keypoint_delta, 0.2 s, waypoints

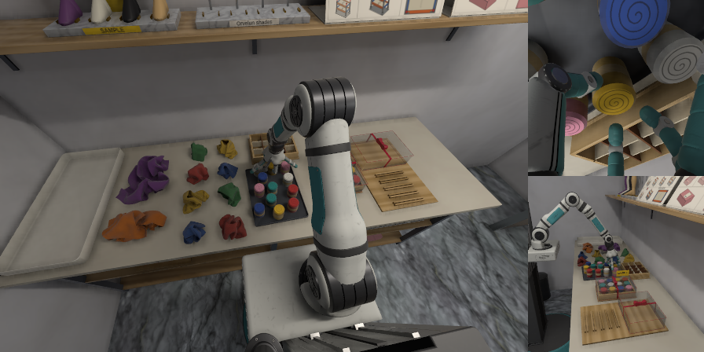R 46 775 643, -4 97 24, -15 -24 96, 57, tips 0 -36 147, 112 -36 129, 22 29 147, -22 30 146, -113 -37 129. Base. Camera 853, 0 81 59, 100 0 0

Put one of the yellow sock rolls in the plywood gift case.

R501512498495494522501506478t500505500i500500500m496496500r504495500l500500501 B500501500
